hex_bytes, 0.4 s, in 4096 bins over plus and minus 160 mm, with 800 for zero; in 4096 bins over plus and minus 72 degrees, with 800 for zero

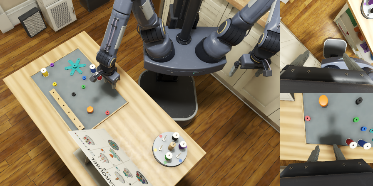R -106 1074 597, 0 100 -1, -76 1 65, 45. L 513 890 560, 0 100 0, -100 0 -1, 110. Base. Camera 1185, 4 89 45, 100 -5 0

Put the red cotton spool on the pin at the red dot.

728C508EA7FD7F57F197D7FC8027FE800800800000800800800
